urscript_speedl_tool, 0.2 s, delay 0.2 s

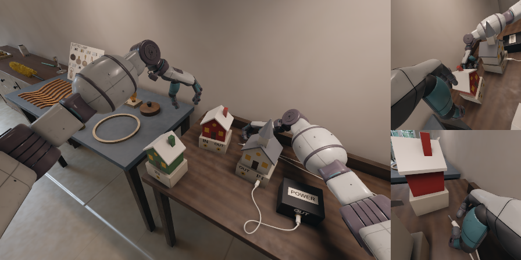R 272 676 697, -42 89 -19, -43 -1 90, 14, tips 24 34 133, 26 83 135, 9 54 93. L -38 422 685, 8 99 6, -94 10 -34, 62, tips 21 -16 153, 30 -99 154, 6 -99 154. Base. Camera 701, 0 64 76, 100 0 0

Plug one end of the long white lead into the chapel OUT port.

speedl(in_tool([-0.005, 0.007, 0.026, 0.03, 0.01, -0.02]), a=5) # right
rq_move(224) # right
set_thumb([0.000, 0.000, 0.000]) # right
set_index([0.000, 0.000, 0.000]) # right
set_middle([0.000, 0.000, 0.000]) # right
speedl(in_tool([0.000, 0.000, 0.000, 0.00, 0.00, 0.00]), a=5) # left
rq_move(122) # left
set_thumb([0.000, 0.000, 0.000]) # left
set_index([0.000, 0.000, 0.000]) # left
set_middle([0.000, 0.000, 0.000]) # left
set_base([0.000, 0.000, 0.00])
